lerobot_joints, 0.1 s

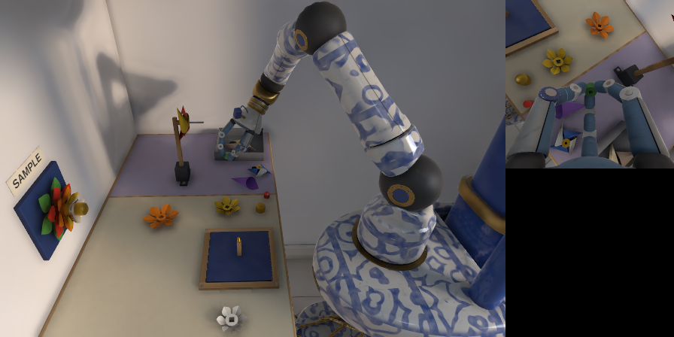R joints 44 40 -28 100 62 74 -37, 402 -342 115, 55 37 -74, 43 -89 -12, 12, tips 0 -13 146, 14 8 146, -11 6 146. Torso joints 480. Base. Camera 413 467 660, -8 -80 -59, -100 10 0
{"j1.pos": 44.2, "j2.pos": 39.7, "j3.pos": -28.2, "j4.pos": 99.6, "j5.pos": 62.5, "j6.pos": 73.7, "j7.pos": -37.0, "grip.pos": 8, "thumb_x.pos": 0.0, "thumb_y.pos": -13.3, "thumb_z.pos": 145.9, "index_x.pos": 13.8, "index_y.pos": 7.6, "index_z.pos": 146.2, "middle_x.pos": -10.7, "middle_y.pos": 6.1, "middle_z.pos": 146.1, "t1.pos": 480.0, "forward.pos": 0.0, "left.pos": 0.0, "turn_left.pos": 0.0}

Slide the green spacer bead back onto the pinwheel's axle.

{"j1.pos": 48.7, "j2.pos": 40.4, "j3.pos": -26.1, "j4.pos": 101.1, "j5.pos": 68.6, "j6.pos": 77.2, "j7.pos": -37.7, "grip.pos": 0, "thumb_x.pos": 0.0, "thumb_y.pos": -4.2, "thumb_z.pos": 141.4, "index_x.pos": 0.6, "index_y.pos": 1.2, "index_z.pos": 138.5, "middle_x.pos": 2.1, "middle_y.pos": -0.9, "middle_z.pos": 138.6, "t1.pos": 479.9, "forward.pos": 0.0, "left.pos": -0.2, "turn_left.pos": 0.0}
